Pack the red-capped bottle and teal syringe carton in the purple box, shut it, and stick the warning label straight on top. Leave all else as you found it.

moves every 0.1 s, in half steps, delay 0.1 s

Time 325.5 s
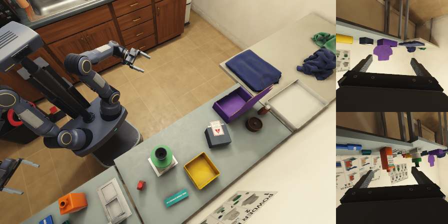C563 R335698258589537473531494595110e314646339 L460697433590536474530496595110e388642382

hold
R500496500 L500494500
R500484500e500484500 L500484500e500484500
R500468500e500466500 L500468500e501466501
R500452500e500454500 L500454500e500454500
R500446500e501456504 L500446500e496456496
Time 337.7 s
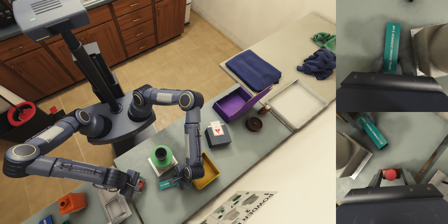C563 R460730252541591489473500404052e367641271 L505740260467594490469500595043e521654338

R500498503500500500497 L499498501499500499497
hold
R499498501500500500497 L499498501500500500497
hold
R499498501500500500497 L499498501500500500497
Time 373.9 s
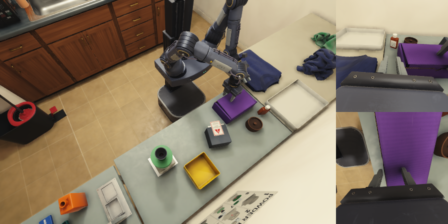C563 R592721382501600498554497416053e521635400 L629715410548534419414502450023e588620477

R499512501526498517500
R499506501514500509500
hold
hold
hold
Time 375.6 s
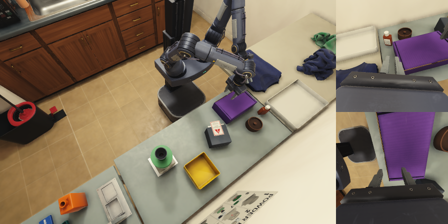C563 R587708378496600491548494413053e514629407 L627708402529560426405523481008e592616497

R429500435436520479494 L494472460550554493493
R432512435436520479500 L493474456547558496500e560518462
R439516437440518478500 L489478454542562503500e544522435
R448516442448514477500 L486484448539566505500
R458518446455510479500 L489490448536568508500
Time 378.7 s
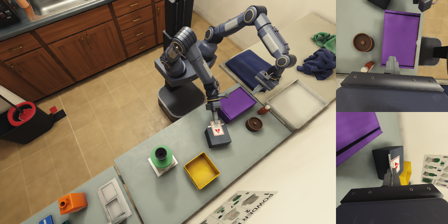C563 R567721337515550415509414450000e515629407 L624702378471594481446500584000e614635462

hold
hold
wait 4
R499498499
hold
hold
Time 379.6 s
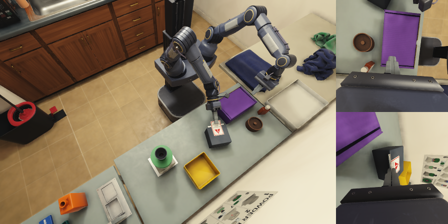C563 R567720337515551415509414450000e515629407 L624702378471594481446500584000e614635462

hold
R499480499
R499458499
R500438500
R504430507500498500500
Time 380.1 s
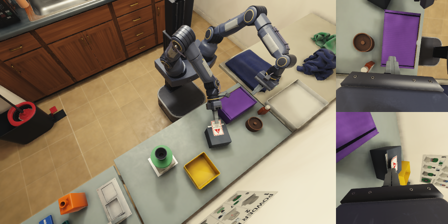C563 R567715336514550415509414450000e511626410 L624702378471594481446500584000e614635462

R517420522500492500500
R534416542500484500500
R556424566500480500500
R569444581500478500500
R580462590500478500500
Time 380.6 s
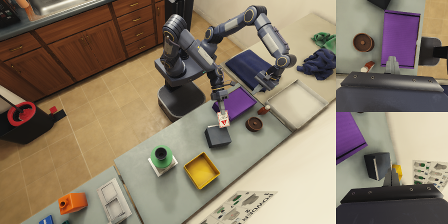C563 R578695348526551418515414452000e502621420 L624702378471594481446500584000e614635462

R581478594500478500500
R581494594500478500500
R579508595500478500500
R569526581499480499500
R557540567499480499500
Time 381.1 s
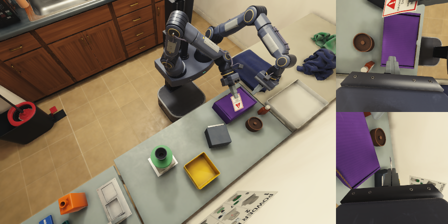C563 R596694370540551423524414455000e510620422 L624702378471594481446500584000e614635462

R536544543500486500500
R518538527500490500500
R505522509
R500508503
hold
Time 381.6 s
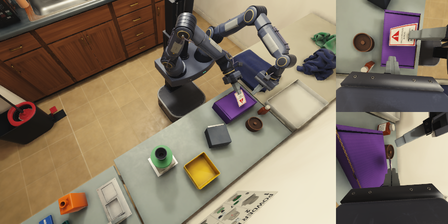C563 R603703378547550427527413458000e516622421 L624702378471594481446500584000e614635462

hold
hold
R497516503
R498534504 L497500500
R498542504 L485508492
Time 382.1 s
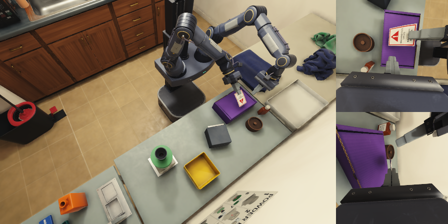C563 R603705378547550427527413458000e518623420 L624702378471594481446500584000e614635462

R497538503 L470516484
R494532505 L456524478
R492524509 L452526473
R494522511 L448530471
R494520511 L451532472
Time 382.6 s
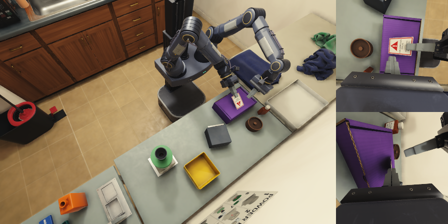C563 R602714379547550427527413458000e524625418 L614709372471594481446500584000e611637457

R494520508 L463538479
R495520507 L475542487
L488544495
L496538498
R499498501 L499530501
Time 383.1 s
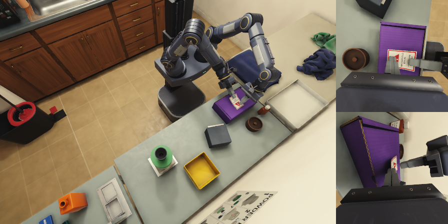C563 R601718380547550427527413458000e526627418 L608718368471594481446500584000e610641453

R499498501500498500510 L499520501
L499510501
hold
R500500503
hold
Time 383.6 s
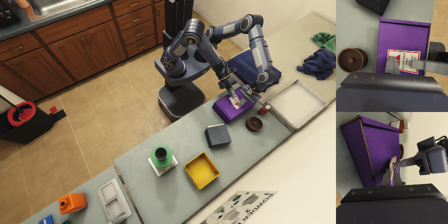C563 R601718380547550427528413458010e526627417 L608721368471594481446500584000e610641452

hold
hold
R488494516
R477486531 L497504503
R465476545 L494490508
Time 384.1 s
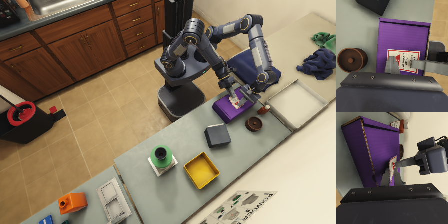C563 R599717384547550428528413458010e524625419 L608721368471594481446500584000e610641452

R456468544500502500506 L491478516
R446448529 L481482530
R437430510500500500536 L475498538
R435424499 L480514529
R442432495500500500540 L492520512
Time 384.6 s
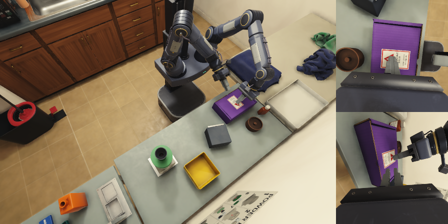C563 R587705389547550428528413458010e503618426 L604720374471594481446500584000e609636458

R456446493500500500540 L500516503e496504493
R469462495500500500540 L501504501
R485482498500502500540 L500492503
R494492500500502500537 L498480507
L488476519
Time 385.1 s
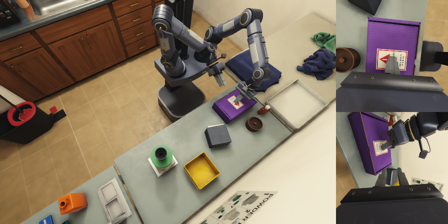C563 R579695388547550427527414458045e489618429 L604721375471594481446500584000e608636458

L478486533
L478502533
L486514523
L494520511
L498518504
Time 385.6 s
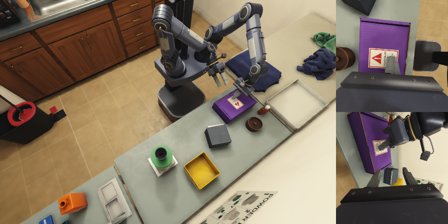C563 R579695388547550427527414458060e489618429 L600721381471594481445500584000e608632462

hold
L500506503
hold
hold
L500486503
L501466504500500500511
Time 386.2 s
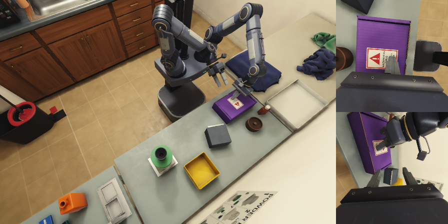C563 R579695388547550427527414458060e489618429 L600721381471594481446500584000e608632462

L508438515
L518426532500500500534
L532424554
L543432569501500499540
L544440571500500500533
